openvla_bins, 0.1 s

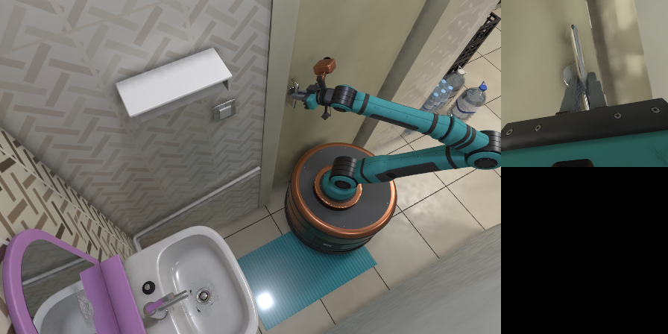R 190 -302 1368, -70 -22 69, -59 71 -38, 14. Camera 2103, 0 -47 -88

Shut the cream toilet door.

128 128 128 128 128 128 1
